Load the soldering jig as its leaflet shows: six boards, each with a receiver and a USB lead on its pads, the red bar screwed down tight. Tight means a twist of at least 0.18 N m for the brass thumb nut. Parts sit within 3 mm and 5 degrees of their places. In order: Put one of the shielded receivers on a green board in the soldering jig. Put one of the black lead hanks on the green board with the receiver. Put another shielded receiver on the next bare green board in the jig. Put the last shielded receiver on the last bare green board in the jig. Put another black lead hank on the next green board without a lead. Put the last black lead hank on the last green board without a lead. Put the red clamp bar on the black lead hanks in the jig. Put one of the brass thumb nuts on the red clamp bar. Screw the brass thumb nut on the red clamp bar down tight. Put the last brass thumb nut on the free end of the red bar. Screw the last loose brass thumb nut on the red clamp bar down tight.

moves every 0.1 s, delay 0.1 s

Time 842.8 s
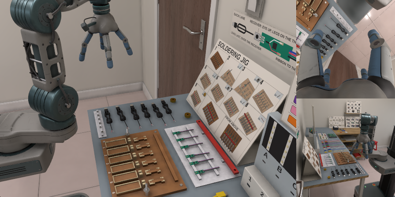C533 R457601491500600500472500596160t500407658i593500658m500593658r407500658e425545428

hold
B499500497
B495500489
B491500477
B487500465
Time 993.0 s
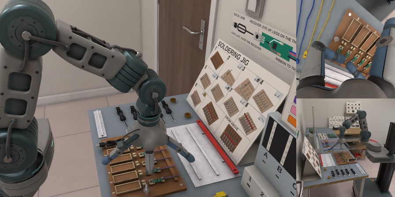C533 R498645390498600500495500600008t500486628i624500638m500513628r376500638e444536372

R495497514500522501500
R497498509500515500500
R498499504500508500500
hold
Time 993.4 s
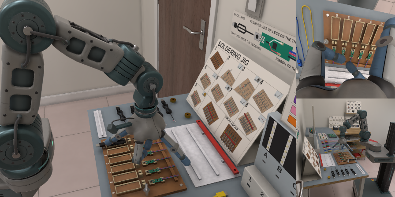C533 R495643397498600500536500593008t500486628i624500638m500513628r376500638e442535375

R500500501
R500500500500500500500
R500500500
hold
Rt500498504i498500501m500502503r501500501
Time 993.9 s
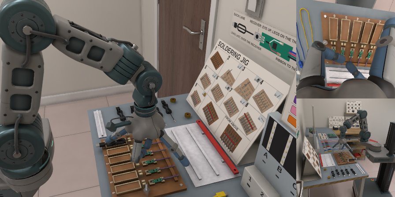C533 R495643398498600500538500592008t500486628i624500638m500513628r376500638e442535375

Rt500483520i491500507m500517520r508500507
Rt500456531i481500514m500547532r519500514
Rt500436524i475500516m500568525r526500516
Rt500441508i478500513m500561510r522500513
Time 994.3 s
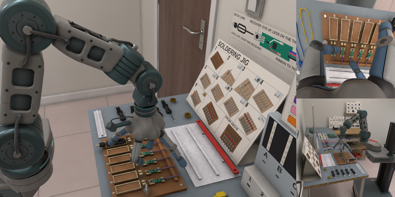C533 R495643398498600500538500592068t500455656i612500648m500542655r388500648e442535375

Ri486500507m500535499r514500507
Rt500485497m500518496
hold
hold
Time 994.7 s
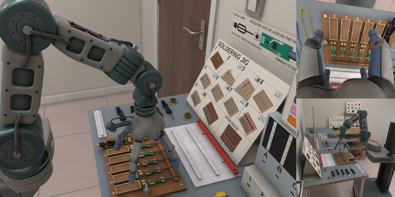C533 R495643398498600500538500592160t500407658i594500657m500591658r406500657e442535375

R497500506500504500500t500512500i488500500m500489500r512500500
R495500514500508500500r512500500
R492500524500513500500t500511500i489500500m500489500r511500500
R489500533500518500500t500510499i489500499m500490499r511500499
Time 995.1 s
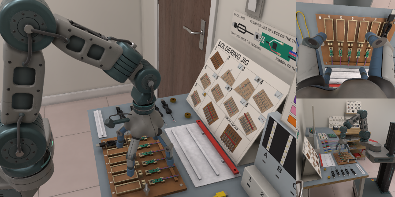C533 R494643400498600500543500590149t500417658i585500658m500584658r415500658e442535376

R485501542500524500500t500511500i489500500m500489500r511500500
R482501549500528500500t500511500i489500500m500489500r511500500
R481500553500531500500t500512500i488500500m500489500r512500500
R481500554500532500500t500511500i489500500m500489500r512500500e502502525
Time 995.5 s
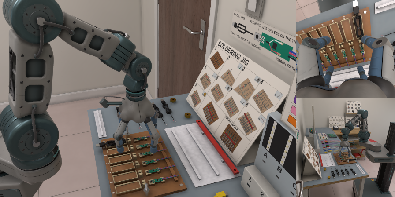C533 R487643420499600501575501566120t500431658i571500658m500570658r430500658e442534384

R481501555500532500500t500511500i489500500m500489500r512500500
R480501555500532500500t500512500i488500500m500489500r512500500
R480500556500532500500t500512500i488500500m500489500r512500500
R480500555500532500500t500512500i488500500m500488500r512500500
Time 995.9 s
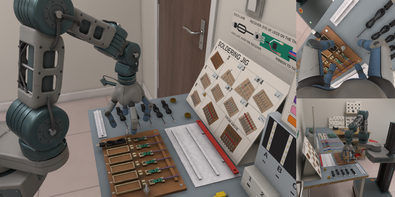C533 R479643444499600500597501524091t500447658i556500658m500557658r444500658e443535397

R481500553501531499500t500512500i488500500m500488500r512500500
R482501551501530499500t500513500i488500500m500487500r512500500
R485503543501527500500t500513500i487500500m500487500r513500500
R488507534500522500500t500506500i487500500m500487500r513500500
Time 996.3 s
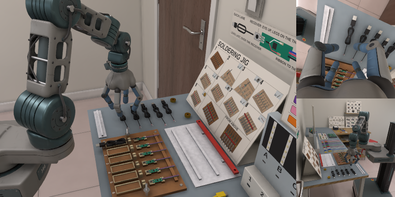C533 R472643467500600500598500479061t500463658i542500658m500542658r459500658e444537412

R492514522500514500500t500505500i494500500m500494500r506500500
R495519514501507500500i494500500m500494500r505500500
R498519507t500505498i495500498m500495498r505500498
R500515502t500501500i497500500m500497500r502500500
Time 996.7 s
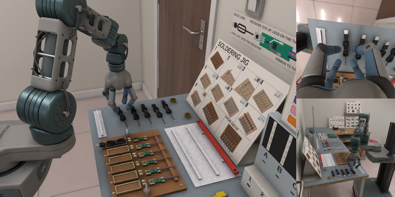C533 R469650476500600500592500461044t500469658i532500658m500532658r468500658e445540424

R500508499t500499500m500499500
hold
hold
R500500500
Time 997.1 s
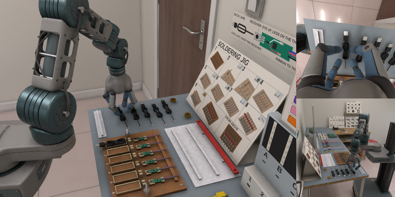C533 R469653476500600500592500462042t500469657i530500658m500530658r469500658e445541426

R500501500
R500507500500501500500
R500513500
R500514500
R500510499
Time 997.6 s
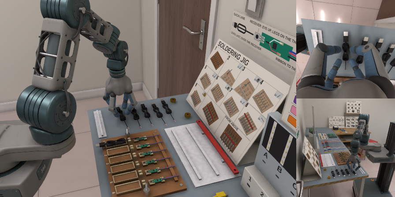C533 R469656476500600500592500461042t500469657i530500658m500530658r469500658e446542427

R500505499
hold
hold
Rt500505500i494500500m500495500r506500500
hold
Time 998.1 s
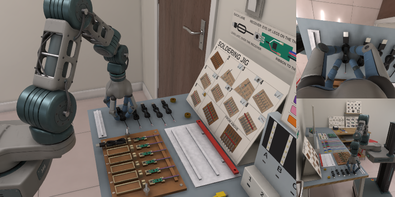C533 R469659476500600500592500461042t500469657i530500658m500530658r469500658e447543429

Rt500505500i494500500m500495500r506500500
Rt500501500i499500500m500498500r501500500
Rt500504499i493500497m500494498r507500497
Rt500505498i490500496m500492497r509500496
hold
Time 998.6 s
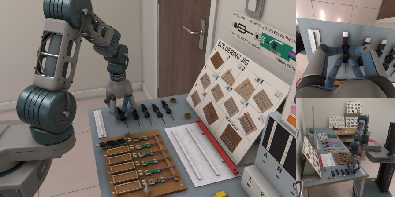C533 R469658476500600500592500461034t500474658i526500658m500526658r474500658e447543429

Ri493500497m500494497
Rt500504498i493500497m500494497r507500497
Rt500504498i492500497m500494497r508500497
Rt500505498i491500496m500492497r509500496
R500500500i490500496m500491497r510500496
R500495500t500506498i489500495m500490496r511500495
R500487500t500507497i488500494m500489495r512500495
